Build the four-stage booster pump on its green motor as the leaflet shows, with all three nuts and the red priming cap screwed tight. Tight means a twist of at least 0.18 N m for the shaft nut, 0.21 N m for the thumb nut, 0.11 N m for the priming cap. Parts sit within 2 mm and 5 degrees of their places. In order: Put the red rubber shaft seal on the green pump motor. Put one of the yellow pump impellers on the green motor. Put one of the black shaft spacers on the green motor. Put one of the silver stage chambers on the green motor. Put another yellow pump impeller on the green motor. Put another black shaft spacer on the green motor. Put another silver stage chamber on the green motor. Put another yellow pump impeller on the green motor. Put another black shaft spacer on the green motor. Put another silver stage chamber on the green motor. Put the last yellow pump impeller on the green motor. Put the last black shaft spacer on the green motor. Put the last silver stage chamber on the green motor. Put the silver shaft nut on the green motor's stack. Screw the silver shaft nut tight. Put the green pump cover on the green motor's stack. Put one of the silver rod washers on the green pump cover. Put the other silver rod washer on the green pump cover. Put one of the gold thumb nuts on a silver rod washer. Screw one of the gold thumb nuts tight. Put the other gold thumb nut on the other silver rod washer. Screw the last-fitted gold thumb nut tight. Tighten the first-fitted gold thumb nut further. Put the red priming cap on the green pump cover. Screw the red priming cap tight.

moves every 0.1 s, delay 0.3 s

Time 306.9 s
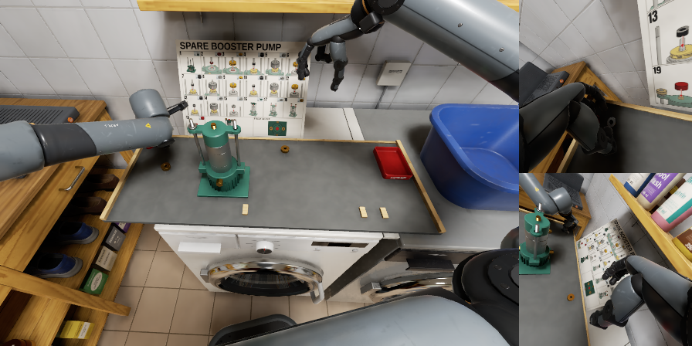C551 R534572374500600500427500568067t516505624i527588625m506589625r487541567e609550294 L415633386500600500573500432018t518478608i526430609m506456575r487460567e401555288 E488552

L500506500
L500502500
hold
hold
hold
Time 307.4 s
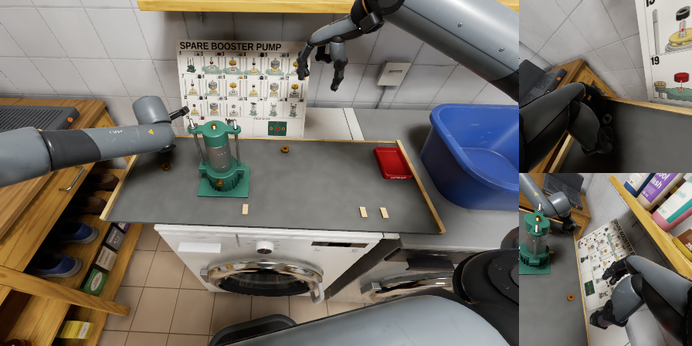C551 R534572374501600500427500568067t516505624i527588625m506589625r487541567e609550294 L415637386500600500573500432018t518478608i526430609m506456575r487460567e402557288 E488552

hold
Lt500496500i500505500
hold
L500500500i500505500
Lt500497500i500505500
Li500505500
Lt500498500i500505500
Lt500497500i500505500
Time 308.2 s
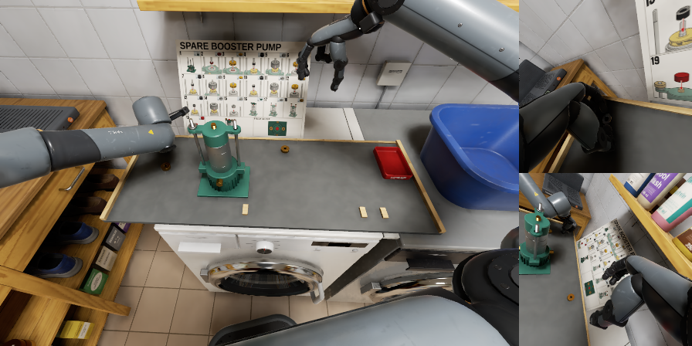C551 R534572374501600500427500568067t516505624i527588625m506589625r487541567e609550294 L415638386500600500573500432012t518474608i526434609m506456575r487460567e402557288 E488552

Lt500497500i500505500
Lt500496500i500505500
Lt500500499i500501499
Lt500498498i500503497m500500498r500500498
Lt500497498i500504497m500500497r500500497
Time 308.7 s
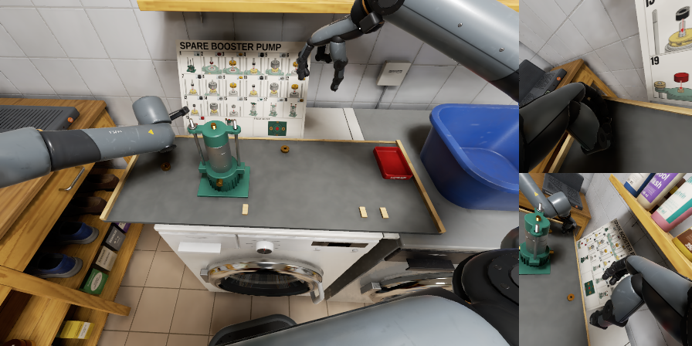C551 R534572374500600500427500568067t516505624i527588625m506589625r487541567e609550294 L415637386500600500573500432006t518471608i525441609m506456575r487460567e402557289 E488552

Lt500496499
Lm500500497r500500497
Li500505498m500500497r500500497
L500500500m500500497
Lm500500497r500500497
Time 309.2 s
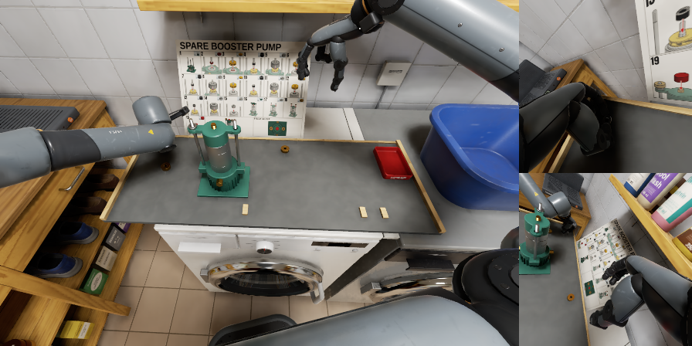C551 R534572374501600500427500568067t516505624i527588625m506589625r487541567e609550294 L415637386500600500573500432005t517471608i525441609m506456572r487460564e402557288 E488552

hold
L501496499m500500497r500499498
L501489499500501500500
L503480498500503499500
L508473495500505499500e491481494
